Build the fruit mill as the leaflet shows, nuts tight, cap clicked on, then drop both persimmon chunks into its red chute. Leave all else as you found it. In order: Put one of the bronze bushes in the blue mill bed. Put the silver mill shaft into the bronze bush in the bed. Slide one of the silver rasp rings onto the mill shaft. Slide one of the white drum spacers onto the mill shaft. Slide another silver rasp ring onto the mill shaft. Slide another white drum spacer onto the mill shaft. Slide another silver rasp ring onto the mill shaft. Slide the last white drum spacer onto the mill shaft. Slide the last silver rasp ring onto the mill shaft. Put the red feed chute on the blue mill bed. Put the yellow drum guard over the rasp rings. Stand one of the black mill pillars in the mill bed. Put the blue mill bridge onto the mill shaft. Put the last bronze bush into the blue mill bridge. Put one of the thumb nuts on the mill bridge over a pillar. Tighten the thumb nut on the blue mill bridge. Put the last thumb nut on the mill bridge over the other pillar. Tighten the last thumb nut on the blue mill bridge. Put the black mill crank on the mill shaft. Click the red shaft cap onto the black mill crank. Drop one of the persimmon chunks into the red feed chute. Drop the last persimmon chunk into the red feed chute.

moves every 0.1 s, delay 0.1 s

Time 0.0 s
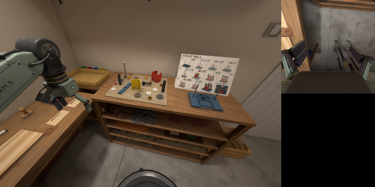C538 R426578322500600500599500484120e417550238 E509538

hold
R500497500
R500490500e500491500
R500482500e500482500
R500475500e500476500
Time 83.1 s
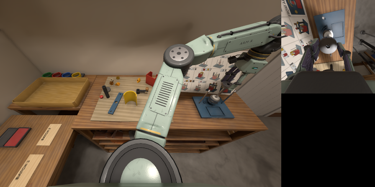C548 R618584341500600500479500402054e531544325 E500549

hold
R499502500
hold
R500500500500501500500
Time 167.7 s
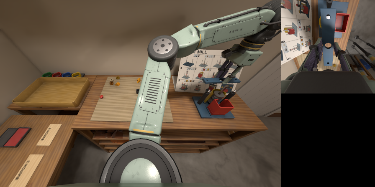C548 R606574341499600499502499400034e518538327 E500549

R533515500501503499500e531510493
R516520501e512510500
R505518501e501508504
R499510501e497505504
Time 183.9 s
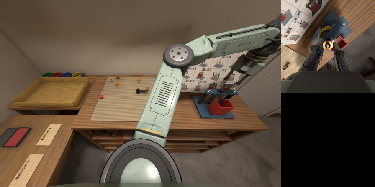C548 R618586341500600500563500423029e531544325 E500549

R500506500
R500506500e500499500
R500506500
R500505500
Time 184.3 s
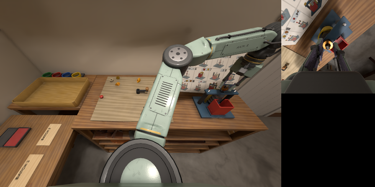C548 R618589341500600500563500423029e531544326 E500549

R500505500
R500505500
R500506500
R500506500
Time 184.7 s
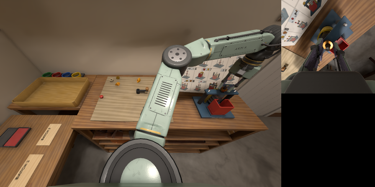C548 R618591341500600500563500423029e530545326 E500549

R500506500
R500506500
R500506500
R500506500
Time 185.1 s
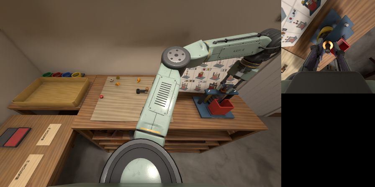C548 R618593341500600500563500423029e530546327 E500549

R500504500
hold
hold
R500501500500501500513
hold
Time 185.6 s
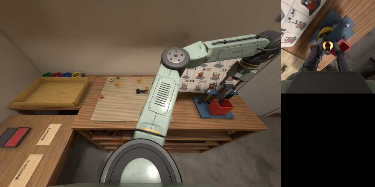C548 R618594341500600500563500423029e530547327 E500549

R500501500
hold
hold
hold
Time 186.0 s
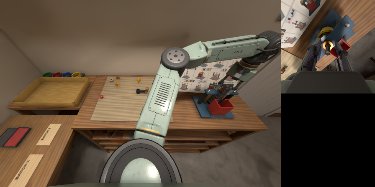C548 R618595341500600500563500422042e529547327 E500549

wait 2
R500491500
R499480500
R494466499500499500500e499483494
R487461497500498501500e492479494
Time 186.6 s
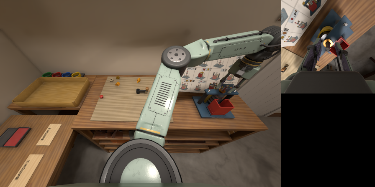C548 R617589341500600500563500422042e530546326 E500549

R472475494500496500500e473483502
R457495491500494500500e454490509
R449509490499492500500e445497511
R448513490499492501500e445499508
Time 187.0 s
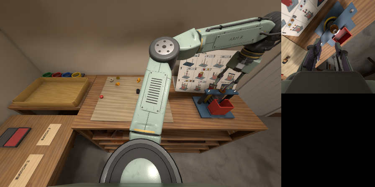C548 R604581338500600501568500426042e519539327 E500549

R447516489499492501500e444500505
R447516489499492501500e445507504
R448516489499492500500
R447516489499492500500
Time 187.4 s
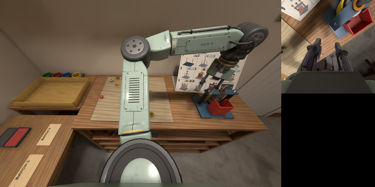C548 R582588334500600501576500435042e496539330 E500549

R448515489499492501500
R448516489499492501503e449506489
R448517489499492501500e448506485
R446516488499492500500e447508481
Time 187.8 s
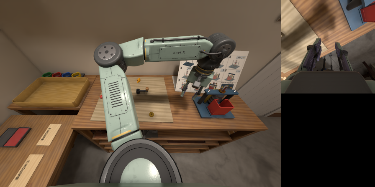C548 R561594330500600501583500444045e474543327 E500549

R447515488499492500500e448510478
R448515489499492501500e451510475
R449516489499492501500e452513472
R449516489499493501500e453516469
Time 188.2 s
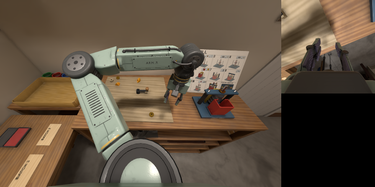C548 R539600325500600500589500454045e452547318 E500549

R449518489499492500500e453516463
R453520490499493500500
R465529493500495501500
R482534497
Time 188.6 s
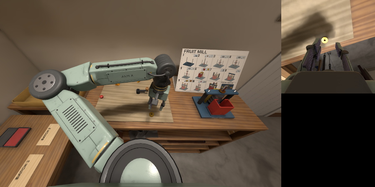C548 R519608321501600500593499463045e432554303 E500549

R494531499
R499520499
R500509500500500500500
R500503500
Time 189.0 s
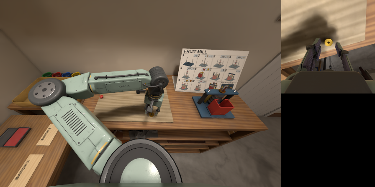C548 R516619320500600500593500464045e428560300 E500549

hold
R500500500
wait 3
R501507500
R501513500
R501515500
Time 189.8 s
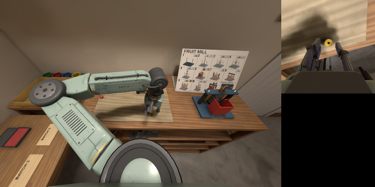C548 R516621320500600500593500464045e428561300 E500549

R500512500500500500475e501502501
R500507499
R500503500
R500501500
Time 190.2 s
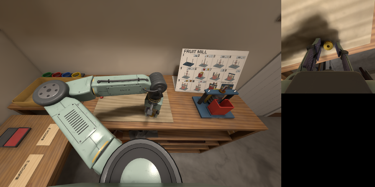C548 R516626320500600500593500464042e428563301 E500549

hold
hold
hold
hold
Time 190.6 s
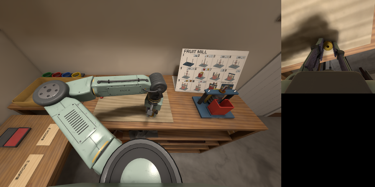C548 R516626320500600500593500464028e428563301 E500549

R501490500500500500490
R504479501
R513467503
R523463504500499500500
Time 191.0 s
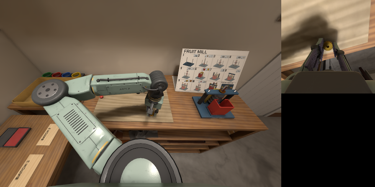C548 R517622320500600500593500464027e428561301 E500549

R533463506500495500500e532473525
R540468507500489500500e537469526
R545473508500485500500e542470526
R547476508500482500500e543475525
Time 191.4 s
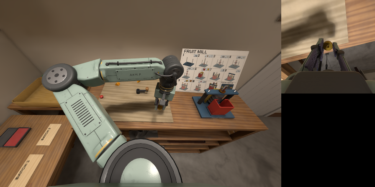C548 R529607323500600500596500471027e440551310 E500549

R547480508500481500500e545491528
R548482509500481499500e546495526
R549484509500481499500e547499524
R550484509501480499500e550498521
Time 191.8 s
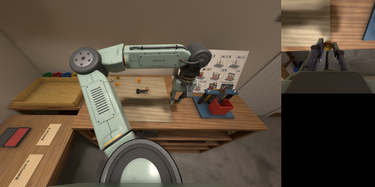C548 R549598326499600499600501497027e459544321 E500549

R549486508501481500500
R549485509501481500500
R550484509501481499500e550499511
R550484509501481499500e550502509
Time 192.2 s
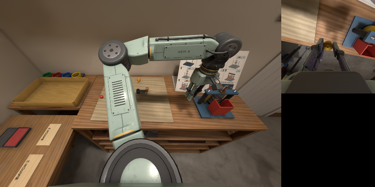C548 R570592329499600499597501525027e480541328 E500549

R548486509501481499500e549496503
R549485509501481500500e550490497
R550485509501481500500e550490493
R549485509501481499500e549492491
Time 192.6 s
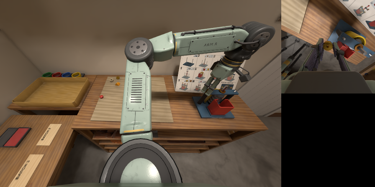C548 R590585333499600499586501551027e502540330 E500549

R550485509501481499500e551494488
R550486509501481499500e552496485
R550487509501481499500e555500482
R551489510501482499500e558502477
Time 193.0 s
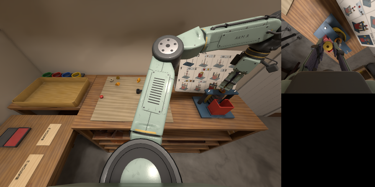C548 R611579336499600499569501572027e524538325 E500549

R549496510501487499500e559507473
R547501509501491499500e560512468
R534516507e542515479
R518531504
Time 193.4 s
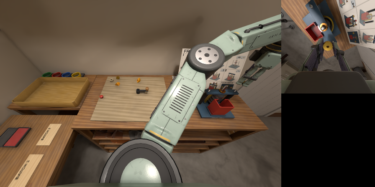C548 R632576340500600498553501585027e550541313 E500549

R506535504
R501527503
R500513500500500500500
hold
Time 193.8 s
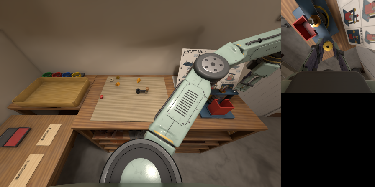C548 R637588341500600500552500586027e552547314 E500549

R500501500
hold
hold
hold
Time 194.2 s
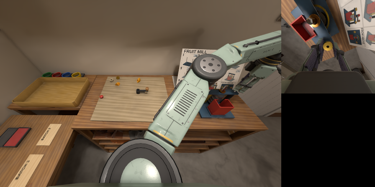C548 R637590341500600500552500586027e552547314 E500549

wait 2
R500500501
R500501501
R500503500
R500505500
R500505500
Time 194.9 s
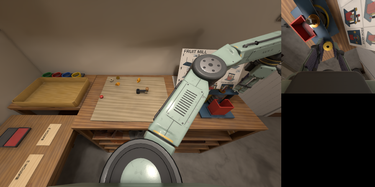C548 R637591341500600500552500586027e552548314 E500549

R500505500
R500505500
R500504500
R500502500
